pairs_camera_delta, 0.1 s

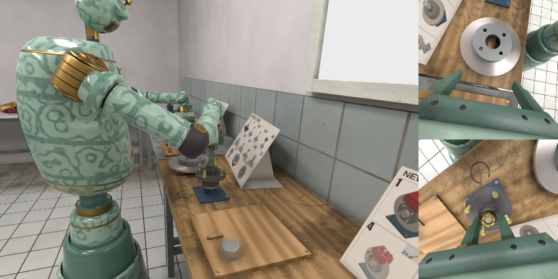R 8 90 971, -2 96 27, 0 -27 96, 36. L -129 -31 1358, 13 97 -20, -96 7 -28, 110. Base. Camera 479, 2 -96 -27

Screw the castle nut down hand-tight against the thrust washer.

R: position x=-1 y=+1 z=+0 rotation rx=+0.6 ry=-27.3 rz=-8.2 | L: position x=+0 y=+0 z=+0
